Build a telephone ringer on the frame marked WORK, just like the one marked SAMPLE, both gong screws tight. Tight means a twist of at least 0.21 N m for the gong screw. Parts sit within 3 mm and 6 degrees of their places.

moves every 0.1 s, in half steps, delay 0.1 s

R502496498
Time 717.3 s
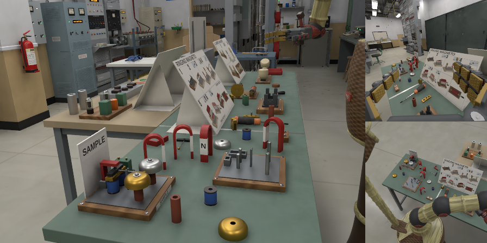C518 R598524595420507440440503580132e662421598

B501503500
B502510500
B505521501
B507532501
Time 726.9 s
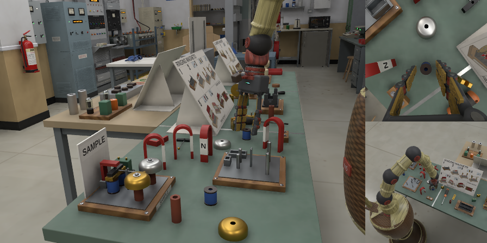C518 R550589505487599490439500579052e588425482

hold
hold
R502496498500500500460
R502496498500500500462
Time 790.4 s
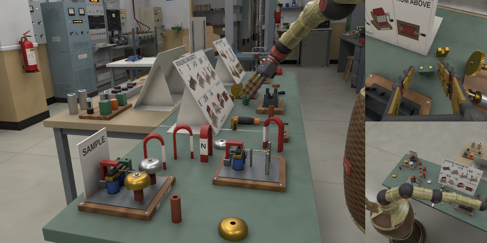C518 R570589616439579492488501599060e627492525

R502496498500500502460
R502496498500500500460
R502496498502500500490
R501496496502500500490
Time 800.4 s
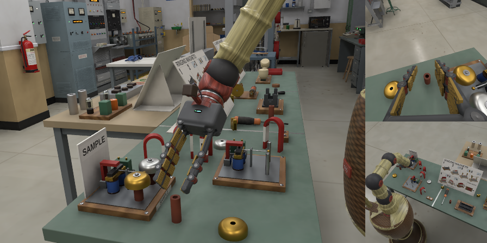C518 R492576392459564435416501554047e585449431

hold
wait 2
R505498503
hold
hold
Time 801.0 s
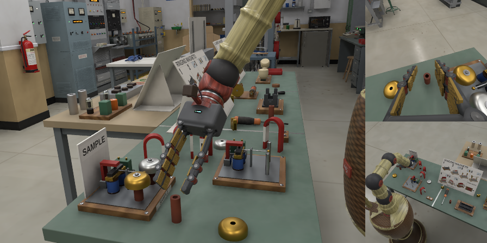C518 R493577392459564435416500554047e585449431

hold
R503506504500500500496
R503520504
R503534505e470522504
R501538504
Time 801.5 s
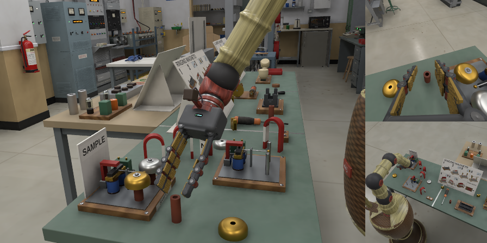C518 R493580392459564435416501554045e584450431

R501536504
R505532503
R504522501
R504514501
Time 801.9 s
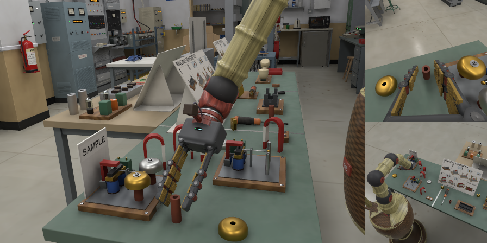C518 R493587393459564435416501554043e580455432

R502508502
Re485498499
hold
hold
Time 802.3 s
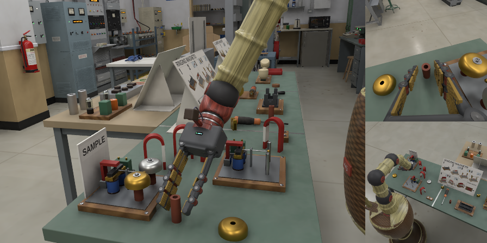C518 R493589393459564435416500554043e579457432

hold
R504496501500500500460
R504496501500500500460
R502496502500500502460
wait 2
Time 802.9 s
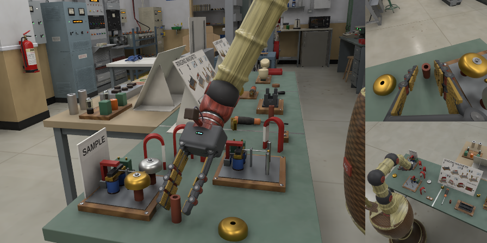C518 R493589393459564435416500554043e579456432

R502496502500500500460
R502496502500500500464
hold
hold
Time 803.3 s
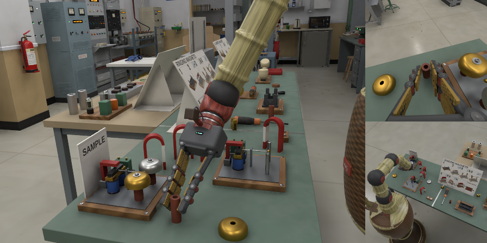C518 R493589393459564436416500554020e579457432

hold
hold
hold
hold
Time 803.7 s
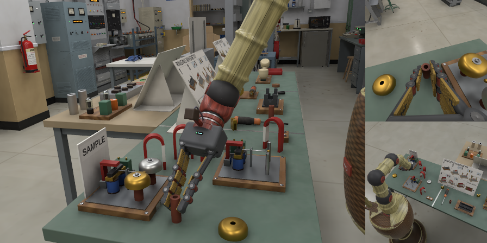C518 R493589393459564436416500554020e579457432

hold
R502486500
R502472502
R502456502500502500500
R507446505
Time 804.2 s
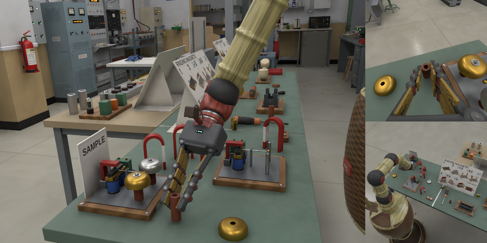C518 R493587393459564436416500554019e580455431

R527438521500504500500
R549436543500506500500
R574448567498508498500
R587464581498508498500
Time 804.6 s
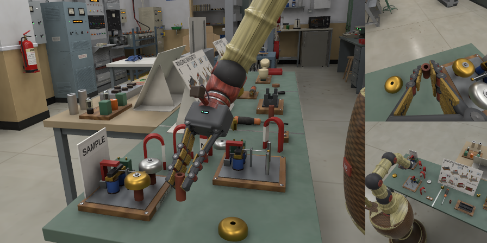C518 R497576397456565438418499557019e588445432

R595480587500510498500
R595484587500510498500
R597488587500508498500
R597488589500508498500
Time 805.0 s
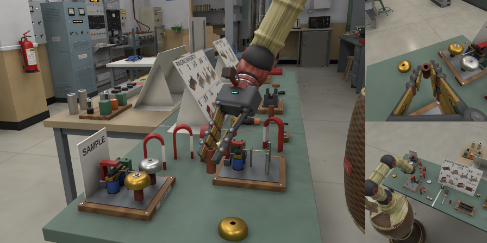C518 R515571413452564440422500563019e601437437

R597488589500508498500
R597486589500510498500
R597488587500510498500
R594488583500508500500
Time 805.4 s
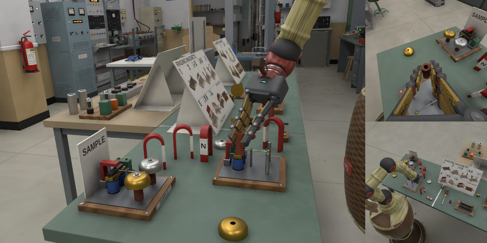C518 R534568430448564443426500568019e613432443

R584490575502506500500
R570492564502506498500
R549498543
R532502528500502498500
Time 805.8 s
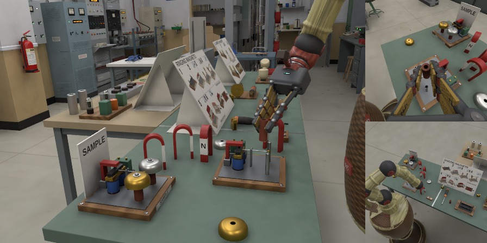C518 R551566445444564447431500572019e621429447

R515502515
hold
hold
hold
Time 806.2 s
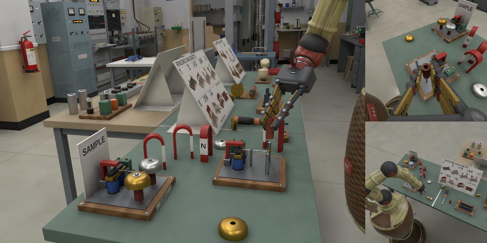C518 R555567449445564447431501573019e622429449

hold
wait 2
R502498498
hold
hold
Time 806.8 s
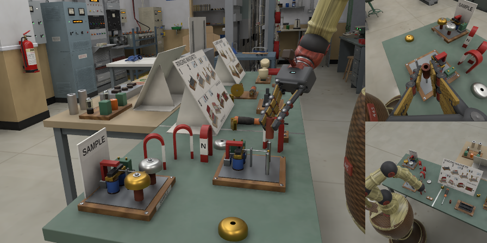C518 R555567449445564447431501573019e622429449

hold
R502504500
R502512500
R502514500
R502510500502502502500
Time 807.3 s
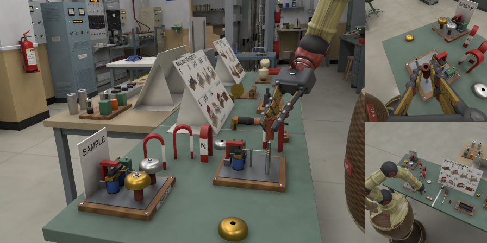C518 R555568449445564447431501573019e621430450

R502508500
R504506497
R502502500
hold
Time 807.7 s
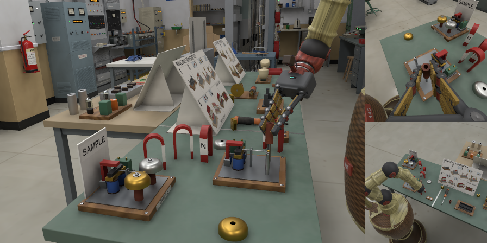C518 R555570449444564448432500573019e621431450

hold
hold
R502508500
R502520500
R502528500
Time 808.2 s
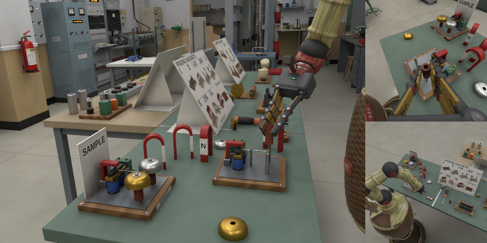C518 R555571449444564448432500573019e621432451

R502530500
R502530500
R502530500
R502528500
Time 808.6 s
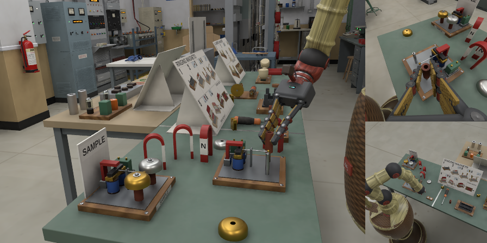C518 R555578449444564448432500573019e618437454

R502526500
R502520500
R502512500
R502504500
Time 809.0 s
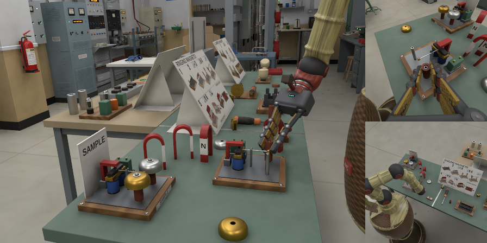C518 R555583449444564448432500573019e616441457

hold
hold
R502498500500500498510
R502498500500500498508
hold
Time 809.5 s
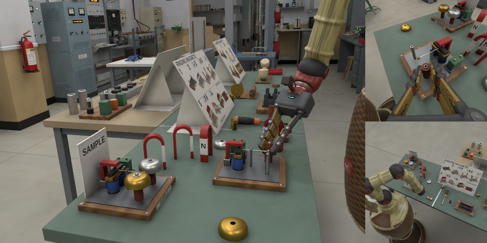C518 R555584449444564448432500573019e616441457

hold
hold
hold
hold
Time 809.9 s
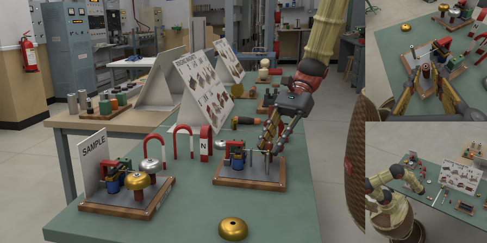C518 R555584449444565448432500573028e616441457

hold
R502482500500500502515
R502464500500498502500
R502440500502492500500
R504424497502480500500
R502416502506460501500
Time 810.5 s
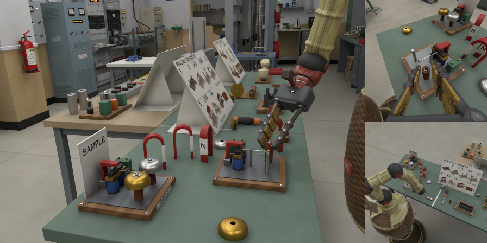C518 R555580449444564448431499573028e617437455

R507418507509440502500
R512432530509428502500
R518448551508426500500
R524470571508426500500
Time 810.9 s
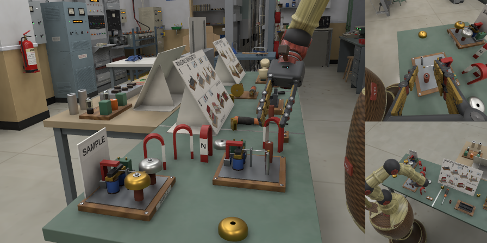C518 R556563451465568435410495544043e616428454

R526486578509424502500
R528498580509424502500
R526500580511424502500
R526500580510426500500
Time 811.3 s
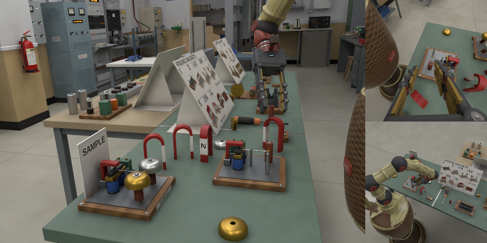C518 R560559466499571430401492494043e607430463

R528498580510426500500
R528498580510424500500
R526498580508424500500
R525498583508424500500
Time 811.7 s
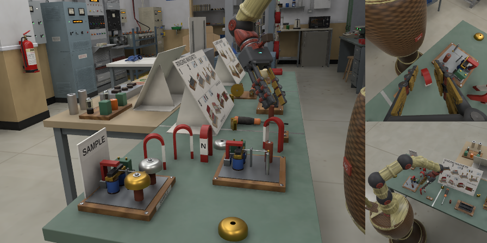C518 R565559483531576442416493446043e598435468

R525500583508426500500
R525498583510426498500
R525498583510424498500
R523496583510424498500
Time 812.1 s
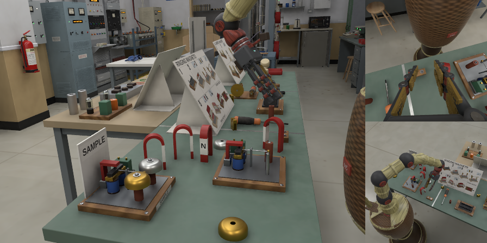C518 R570560499553578467453496412043e593436469

R523496583507424496500
R523498583509426496500
R523498583509424496500
R523496583509424494500
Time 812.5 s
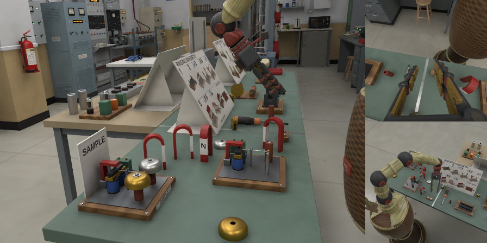C518 R575560516562578501501501400043e592435466

R521496584509424492500
R521496584509426492500
R521498584509426492500
R521498584509426492500
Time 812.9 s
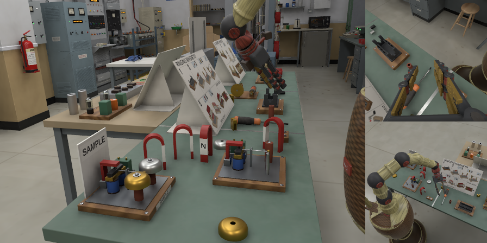C518 R579560534556575536550504413043e597433462

R518504580510426490500
R516522570510426488500
R511542555510428488500
R506560529508440490500
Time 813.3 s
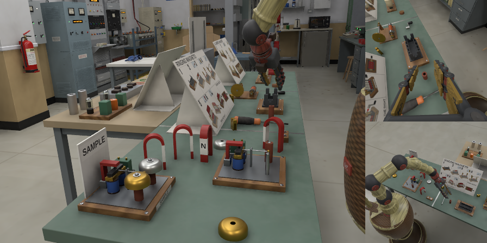C518 R582561550536569563585503448043e605432461

R502564510507456495500
R500556498505474497500e500542510
R499540496e489530515
R499522496
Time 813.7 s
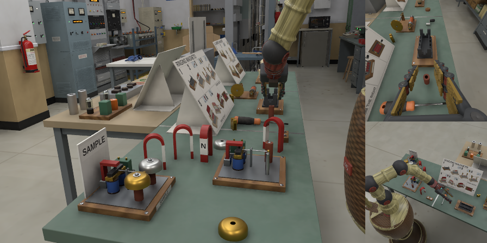C518 R583573554518565574597500477043e608440461

R502510498
hold
hold
hold
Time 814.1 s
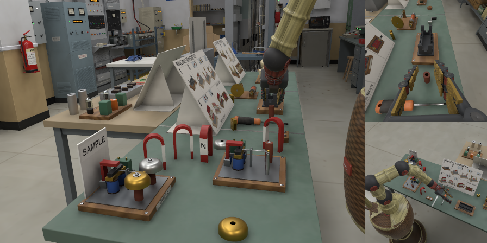C518 R583577554517564575598500478043e607442463

hold
hold
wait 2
R501494496
hold
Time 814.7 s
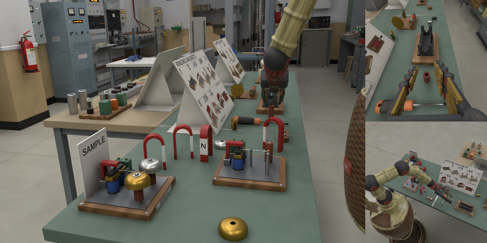C518 R583577554517564575598500478043e607442463

hold
hold
R502508500
R502522500
R504534499e484526522
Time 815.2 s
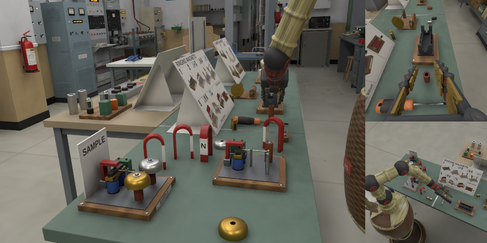C518 R583577554517564575598500478043e607442463

R502538500e479526527
R502536500e478524525
R502532498
R503522495
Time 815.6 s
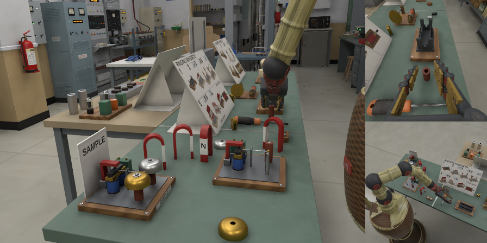C518 R583585555517564575598500478043e603447467

R503516495
R502506498
hold
hold
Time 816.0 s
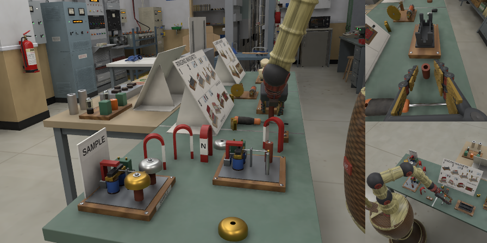C518 R583589554517564575598500478043e602450469

hold
R502496498500500500460
R502496498500500500460
R502496498500500500460
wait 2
R502496498500500500464
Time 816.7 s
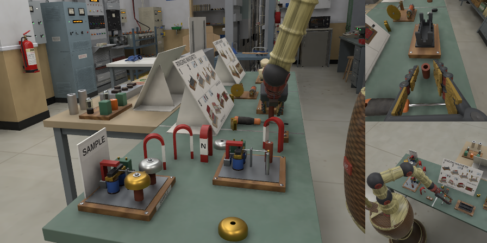C518 R583589554517564575598500478036e602450469

hold
hold
hold
hold
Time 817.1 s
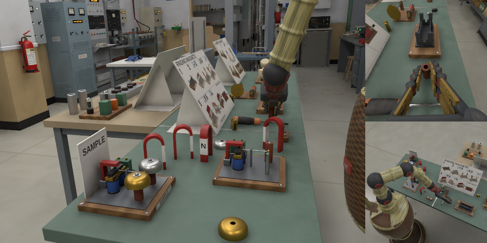C518 R583589554517564575598500478020e602450469

hold
hold
R502486498
R502472498
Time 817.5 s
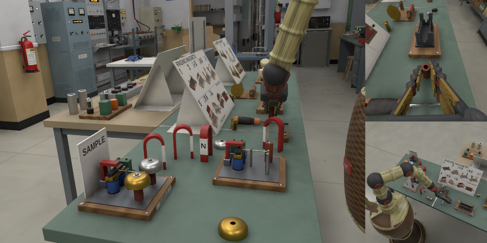C518 R583589554517564575598500478019e602450469

R502450500500498500500
R500434498500496500500
R501410494498494500500
R498394482498492500500
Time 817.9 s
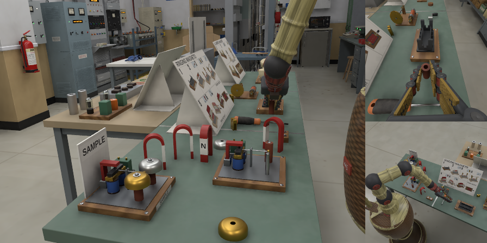C518 R583581554516565575598500480019e605444466

R488392451500490500500
R479414414500490500500
R469446386500490500500
R464474372500490498500
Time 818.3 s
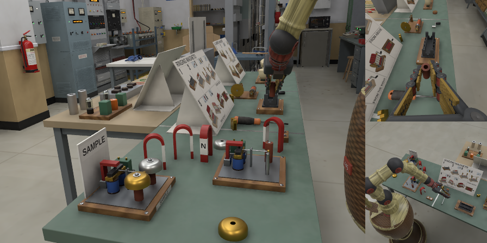C518 R581562546510565575599500487019e613428454

R463492367500488498500
R465500364498488500500
R465500364498488500500
R467500366498488500500
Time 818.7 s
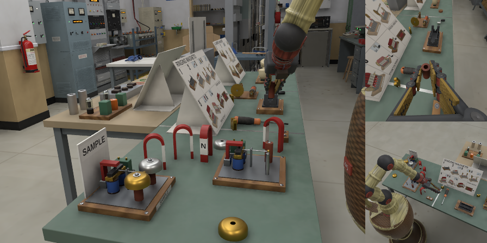C518 R573559520504565576600500494019e614423441

R465500366498488500500e496492450
R465502366498488500500e494498450
R463500365498488500500
R465500366498488500500
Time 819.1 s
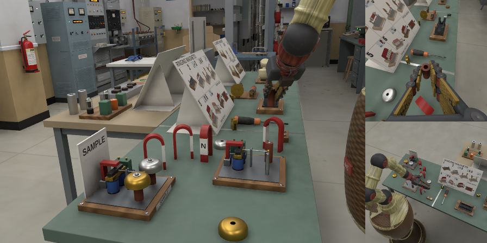C518 R566559493498564576600500502019e614421430

R465500366498490498500
R465500366498490498500
R463500367498488500500
R463500367498488500500
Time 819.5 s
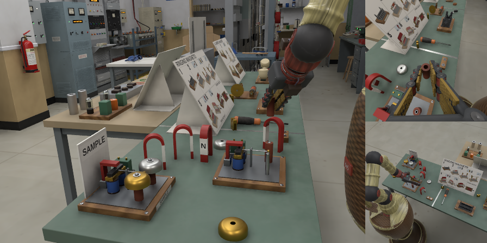C518 R559559466493564576600500510019e610420420

R468502368498488500500
R468506370498490500500
R471516387498490500500e474524442
R476528411498492498500
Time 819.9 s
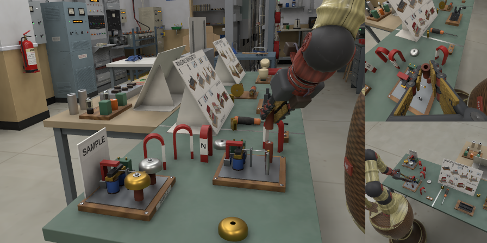C518 R552559440486564576598500518019e606422408

R488534449500494498500
R494532481500496500500
R502522500
R503508504498498500500
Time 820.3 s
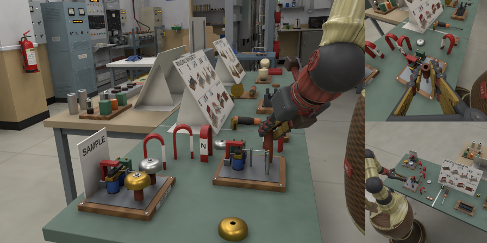C518 R548565427484563575598499522019e600428400

R502498502498498500500
hold
R502498500
hold
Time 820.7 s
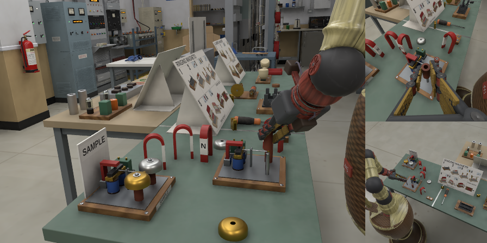C518 R548567428482564575597500523019e600428400

hold
hold
hold
R505498505
hold
